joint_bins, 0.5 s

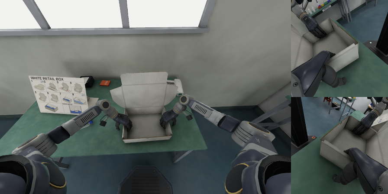R joints 46 61 -97 70 99 -75 -75, 423 -167 784, -18 -11 -98, -16 98 -8, 49, tips 15 14 124, 21 78 125, 4 79 125, -13 79 122, -30 81 110. L joints 54 54 -96 80 89 -73 -63, 396 157 785, -20 9 -98, 0 100 9, 50, tips 15 -14 125, 21 -79 126, 4 -79 125, -13 -79 121, -29 -81 110. Torso joints 591. Base. Head 0 48. Camera 106 1 1451, 67 0 -74, 0 -100 0

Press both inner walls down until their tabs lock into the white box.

128 128 128 130 127 128 130 113 128 133 128 128 130 128 128 128 128 128 122 128 128 123 128 127 128 128 129 128 128 129 113 128 122 128 128 126 128 128 128 128 128 132 128 128 134 127 128 128 128 128 128 128
